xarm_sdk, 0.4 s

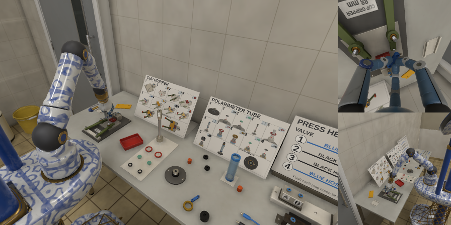R 498 294 869, 24 24 -94, 66 68 34, 6, tips 0 -14 145, 6 7 144, -7 7 143. Base. Camera -117 -667 1631, 66 49 -57, 61 -79 2
arm.set_servo_cartesian([497.7, 294.0, 869.2, 160.3, 0.0, 135.8])
arm.set_gripper_position(37)
arm.move_thumb(0.0, -14.0, 144.9)
arm.move_index(6.5, 7.1, 143.6)
arm.move_middle(-6.8, 7.0, 143.4)
base.move(0.0, 0.0, 0.0)

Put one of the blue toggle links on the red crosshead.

arm.set_servo_cartesian([497.6, 293.1, 867.6, 160.4, 0.1, 136.1])
arm.set_gripper_position(0)
arm.move_thumb(0.0, -7.4, 142.1)
arm.move_index(2.0, 1.4, 140.1)
arm.move_middle(-2.9, 1.7, 139.8)
base.move(0.1, 0.0, 0.0)
